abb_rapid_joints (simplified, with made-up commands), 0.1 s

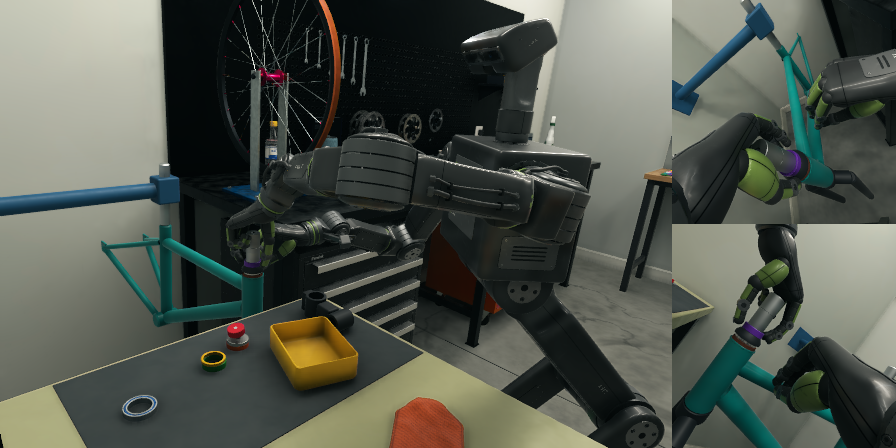R joints 13 31 -28 117 -164 29 -160, 526 -93 17, 62 36 -69, 61 33 72, 0, tips 15 42 124, 22 51 126, 4 50 125, -12 51 122, -28 53 109. L joints 103 24 -106 98 72 -49 49, 525 -6 63, 1 -1 -100, -82 57 -1, 43, tips 15 -18 125, 24 -76 125, 6 -76 126, -10 -41 66, -21 -39 60. Torso joints 350. Base. Camera 414 896 414, -6 -96 -28, -100 4 6
T_ROB_R: MoveAbsJ [13.3,31.3,-27.5,117.0,-163.9,29.0,-160.4], v10, fine, tool0;
T_ROB_R: g_MoveTo 0.0;
T_ROB_R: Set_thumb [14.6,41.6,123.7];
T_ROB_R: Set_index [21.5,51.2,125.7];
T_ROB_R: Set_middle [4.3,50.0,125.1];
T_ROB_R: Set_ring [-12.3,51.1,121.8];
T_ROB_R: Set_little [-27.8,52.8,109.4];
T_ROB_L: MoveAbsJ [102.8,24.3,-106.3,97.8,72.1,-49.2,48.9], v10, fine, tool0;
T_ROB_L: g_MoveTo 43.2;
T_ROB_L: Set_thumb [14.6,-17.6,124.7];
T_ROB_L: Set_index [23.9,-75.9,125.5];
T_ROB_L: Set_middle [6.2,-75.7,125.7];
T_ROB_L: Set_ring [-9.7,-40.8,65.7];
T_ROB_L: Set_little [-21.1,-39.2,59.6];
Set_torso [350.0];
Set_base [0.0,0.0,0.0];

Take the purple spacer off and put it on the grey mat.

T_ROB_R: Set_thumb [15.4,44.5,123.4];
T_ROB_R: Set_index [20.7,48.1,124.6];
T_ROB_R: Set_middle [4.4,49.4,124.7];
T_ROB_R: Set_ring [-12.3,51.2,121.8];
T_ROB_R: Set_little [-27.6,53.5,109.4];
T_ROB_L: MoveAbsJ [102.9,24.3,-106.3,97.8,72.1,-49.3,48.9], v10, fine, tool0;
T_ROB_L: g_MoveTo 38.6;
T_ROB_L: Set_thumb [14.7,-24.2,124.8];
T_ROB_L: Set_index [23.8,-69.9,125.5];
T_ROB_L: Set_middle [6.2,-69.2,125.7];
T_ROB_L: Set_ring [-9.7,-40.8,64.9];
T_ROB_L: Set_little [-20.9,-39.3,59.7];
Set_base [-0.2,-0.1,0.0];
